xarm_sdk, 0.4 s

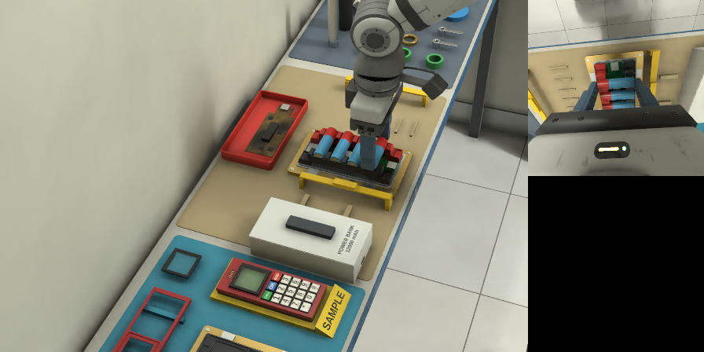R 573 43 51, -1 1 -100, 9 100 0, 64. Camera 387 948 896, 28 -66 -70, -95 -32 -7
arm.set_servo_cartesian([573.0, 42.5, 51.0, 179.7, -0.4, 174.8])
arm.set_gripper_position(493)

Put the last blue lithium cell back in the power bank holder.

arm.set_servo_cartesian([573.1, 42.6, 46.8, 179.7, -0.4, 174.8])
arm.set_gripper_position(416)
